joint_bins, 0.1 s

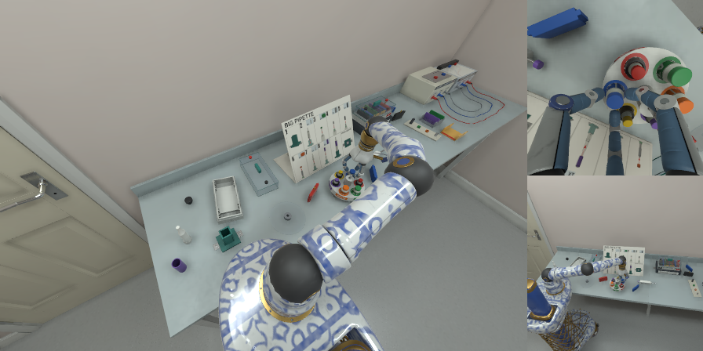R joints 92 72 56 64 -58 70 -132, 300 -549 884, 0 -1 -100, -5 100 -1, 35, tips 0 -26 147, 22 13 146, -22 12 146. Torso joints 578. Base. Camera 5 111 1596, 53 -32 -78, -52 -86 0

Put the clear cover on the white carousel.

130 121 130 136 131 129 131 78 128 124 128 132 130 128 124 130 128 128 128 128 128
